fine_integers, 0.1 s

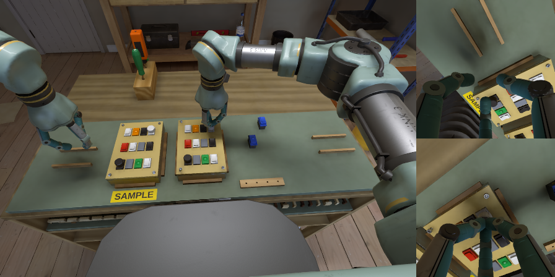R 537 -43 97, 1 0 -100, -89 -46 -1, 0, tips 0 -8 147, 6 3 147, -6 3 147. L 444 325 149, 0 0 -100, 100 -1 0, 37, tips 0 27 146, 23 -14 147, -23 -13 147. Base. Head -4 52. Camera 96 -3 577, 61 -4 -79, -7 -100 0
53656,-4337,9736,-26809,16313,-78,0,0,-769,14671,602,285,14678,-580,336,14679,44373,32490,14910,22252,22088,6,3739,0,2652,14624,2318,-1362,14657,-2302,-1350,14652,0,0,0,-671,9094

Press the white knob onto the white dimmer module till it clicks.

53721,-4445,8516,-26880,16343,-53,0,0,184,14158,-793,-438,13875,815,-486,13876,44545,32487,14829,22269,22100,-30,3706,0,2629,14640,2247,-1313,14647,-2295,-1322,14644,0,0,0,-671,9094
